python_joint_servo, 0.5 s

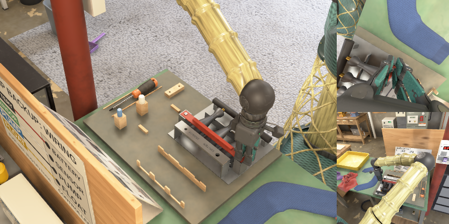R joints 115 44 55 115 100 68 -26, 677 -179 97, -1 0 -100, 100 -1 -1, 9. Torso joints 612. Camera 1481 72 1108, -59 -37 -72, -54 84 1
arm.servo_j([2.012, 0.766, 0.957, 2.003, 1.747, 1.180, -0.452])
arm.gripper.move(0.009)
torso.move(0.612)

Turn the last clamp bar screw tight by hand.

arm.servo_j([2.057, 0.743, 0.891, 1.981, 1.788, 1.133, 0.556])
arm.gripper.move(0.000)
